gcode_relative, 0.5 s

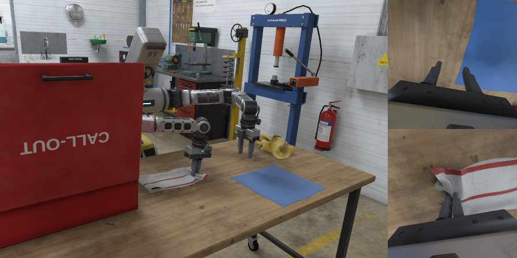R 474 67 15, 1 -12 -99, 1 -99 12, 5. L 521 302 81, 1 0 -100, 100 1 1, 51. Base. Camera 1470 -650 573, -78 55 -28, 56 83 5

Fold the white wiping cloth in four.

T1 G91 G1 X-0.3 Y-2.4 Z7.2 A0.9 B0.2 C-0.1 S3.2
